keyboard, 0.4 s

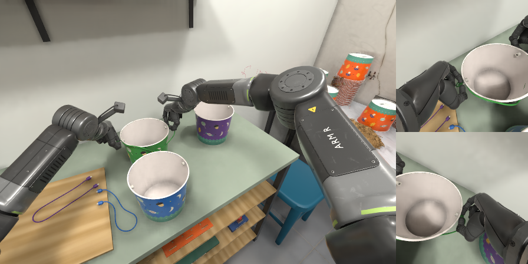R -107 445 602, -19 98 -11, -53 -1 85, 0, tips 18 35 106, 19 56 109, 7 45 62, -10 43 56, -22 42 51. L -268 440 497, 27 95 15, 46 1 -89, 0, tips 17 -36 106, 19 -56 108, 6 -45 63, -10 -43 56, -22 -42 51. Base. Camera 567, 1 61 79, 100 -1 0

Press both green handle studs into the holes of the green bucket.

R> x1 L> d2 f1 w2
